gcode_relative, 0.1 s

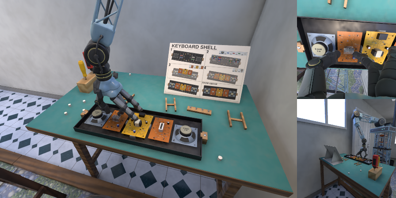R 448 -6 78, 1 0 -100, 22 -98 1, 37, tips 0 -31 176, 30 121 160, 0 30 178, -30 121 160. Base. Camera 87 -413 523, 69 41 -60, 48 -88 -4

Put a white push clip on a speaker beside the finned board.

G91 G1 X-0.9 Y19.7 Z9.6 A0.0 B-0.1 C2.3 S28.3
M100 (thumb) 0.0 1.6 0.0
M100 (middle) 0.0 -1.7 0.0
